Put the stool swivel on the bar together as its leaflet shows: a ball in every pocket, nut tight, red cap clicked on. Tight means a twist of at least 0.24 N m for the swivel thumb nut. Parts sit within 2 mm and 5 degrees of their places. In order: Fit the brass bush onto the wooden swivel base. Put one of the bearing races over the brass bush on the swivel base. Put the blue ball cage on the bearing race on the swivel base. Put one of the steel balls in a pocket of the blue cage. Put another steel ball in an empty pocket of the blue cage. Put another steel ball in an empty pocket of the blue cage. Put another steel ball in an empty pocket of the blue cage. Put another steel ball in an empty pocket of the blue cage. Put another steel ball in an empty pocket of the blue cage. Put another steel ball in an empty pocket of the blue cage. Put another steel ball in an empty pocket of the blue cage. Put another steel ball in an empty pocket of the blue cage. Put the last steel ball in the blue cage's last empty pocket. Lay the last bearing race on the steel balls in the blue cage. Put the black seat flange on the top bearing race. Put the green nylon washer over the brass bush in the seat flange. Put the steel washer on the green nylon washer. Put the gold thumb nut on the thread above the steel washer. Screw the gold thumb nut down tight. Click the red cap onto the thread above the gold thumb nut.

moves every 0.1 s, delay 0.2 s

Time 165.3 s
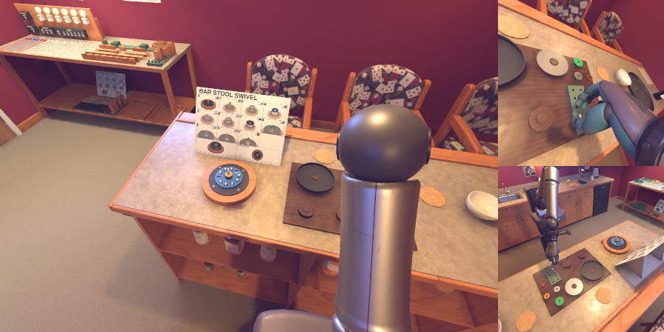C547 R607670356500600500579501561022t515528624i524566625m507566625r490541566l479539560e542550303

R513522493500502500500
R506523496500501500500
R502516498
hold
R500501499
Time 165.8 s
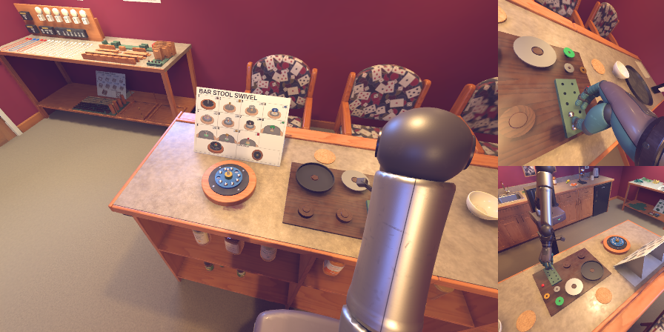C547 R616678352500600500582500558022t515528624i524566625m507566625r490541566l479539560e557552304

hold
hold
hold
hold
hold
R500500499
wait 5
R500507499
R499513500
